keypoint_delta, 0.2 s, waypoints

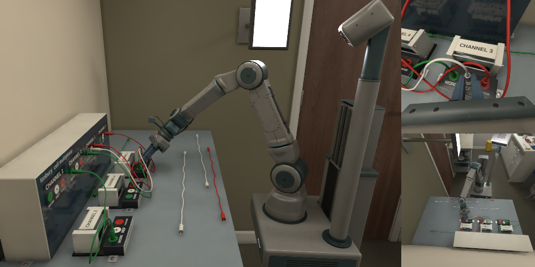R -228 474 1071, -66 70 -27, -38 0 92, 11. Base. Camera 530, 1 32 95, 100 -2 0

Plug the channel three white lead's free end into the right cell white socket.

R499509500498501510506501490 B500500500
